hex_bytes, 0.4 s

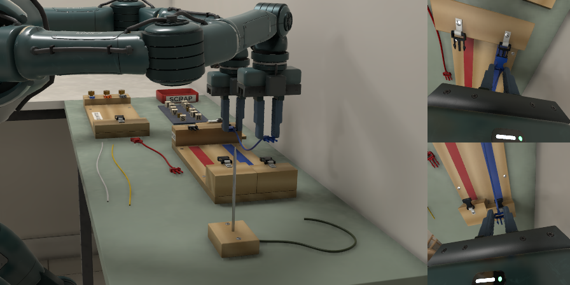R 107 305 1173, 1 100 0, 96 -1 27, 21. L 47 350 1395, 0 100 0, 97 0 26, 20. Base. Camera 1222, 0 27 96, 100 -2 0

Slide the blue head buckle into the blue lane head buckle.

800800800800800800FF08BB7FD7F87EF805802FFF800800800
